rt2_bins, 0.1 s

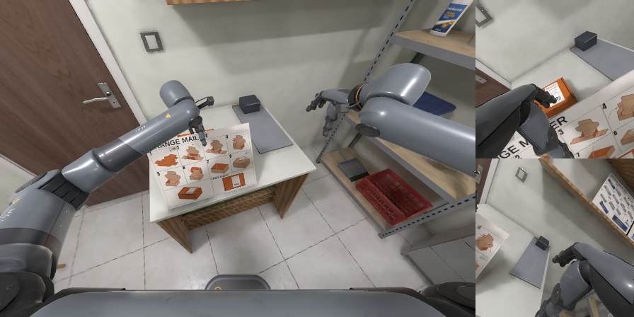R 569 -264 1175, 20 4 -98, 96 18 21, 93, tips 16 -9 123, 28 98 126, 6 102 125, -18 103 121. L 625 145 1049, -17 -22 -96, -92 -31 23, 94, tips 17 9 123, 29 -101 125, 6 -102 124, -18 -103 121. Base. Head 0 50. Camera 127 0 1499, 64 0 -77, 0 -100 0

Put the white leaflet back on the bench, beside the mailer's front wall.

0 128 128 128 128 128 128 6 128 128 128 128 128 128 128 128 128 128 128 128 128 128 128 128 128 128 4 128 128 128 128 128 128 128 128 128 128 128 128 128 128 128 128 128
